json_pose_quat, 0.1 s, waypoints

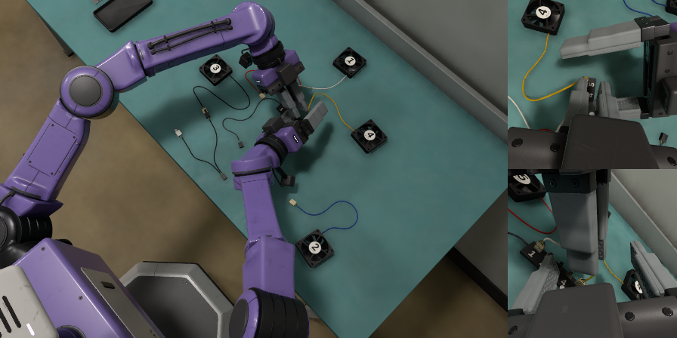R 661 75 59, 93 19 -32, 38 -56 74, 90. L 654 89 71, -1 -71 -70, -100 2 -1, 14. Camera 299 -161 921, 21 24 -95, 73 -68 -1
{"right": {"position": [0.661, 0.075, 0.059], "rotation": [0.197, 0.694, 0.426, 0.547], "gripper": 0.090}, "left": {"position": [0.654, 0.089, 0.071], "rotation": [0.273, 0.644, -0.661, 0.271], "gripper": 0.014}}

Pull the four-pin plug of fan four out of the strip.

{"right": {"position": [0.664, 0.077, 0.044], "rotation": [0.200, 0.696, 0.433, 0.537], "gripper": 0.094}, "left": {"position": [0.661, 0.070, 0.050], "rotation": [0.275, 0.643, -0.661, 0.273]}}
